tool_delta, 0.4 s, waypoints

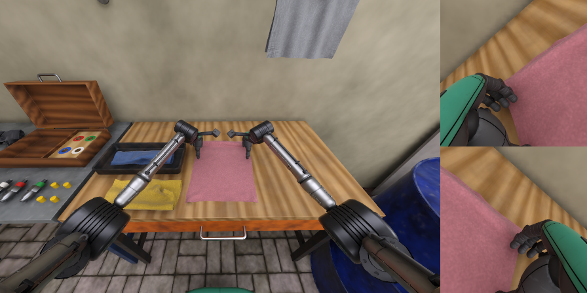R 127 484 522, 0 100 3, -1 -3 100, 64, tips 15 7 125, 21 86 126, 4 86 125, -13 87 122, -28 88 109. L -101 483 522, 0 100 2, 1 2 -100, 64, tips 15 -7 124, 21 -86 126, 4 -86 125, -13 -87 122, -26 -83 111. Base. Head 0 34. Camera 1310, 0 66 75, 100 0 0

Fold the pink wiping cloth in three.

R503501510t500500500i500500500m500500500r500500500l500501500 L503499510500500501499t500499500i500500500m500500500r500500500l499497499 B500500500
